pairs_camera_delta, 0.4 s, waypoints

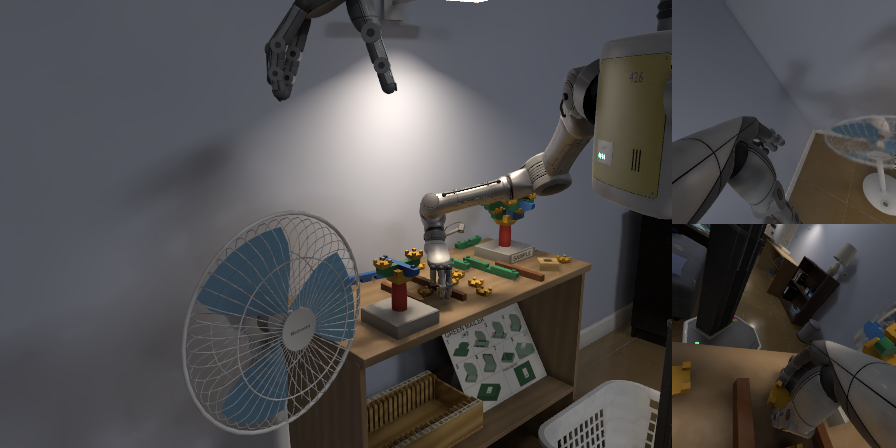R 314 196 1522, 5 97 25, -6 25 -97, 29, tips 15 28 134, 26 73 135, 7 73 135, -11 43 65. L 0 -162 604, 5 97 25, 100 -4 -3, 104, tips 9 10 133, 25 -112 135, 6 -113 135, -11 -113 131. Base. Camera 629, -5 -97 -26

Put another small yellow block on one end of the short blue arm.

R: position x=-15 y=-80 z=-25 rotation rx=+0.6 ry=+11.9 rz=+3.5 grip=-15 thumb thumb_x=+2 thumb_y=+21 thumb_z=-6 index index_x=-1 index_y=-10 index_z=-2 middle middle_x=-1 middle_y=-10 middle_z=-3 ring ring_x=+0 ring_y=+1 ring_z=-4 | L: position x=+1 y=+0 z=+0 rotation rx=+0.1 ry=-0.1 rz=+0.1 | base forward=+0 left=+0 turn_left=+0.0
